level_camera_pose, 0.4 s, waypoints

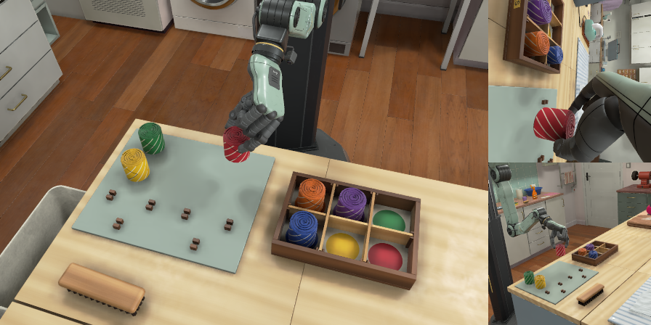R -31 647 624, -65 72 -26, 39 1 -92, 32, tips 20 20 149, 19 89 150, 8 54 76, -14 51 68. Camera 801, -2 76 65, 100 3 0
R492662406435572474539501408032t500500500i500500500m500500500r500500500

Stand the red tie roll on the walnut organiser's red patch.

R513662392436572473540501408017t501516498i503485498r500501499
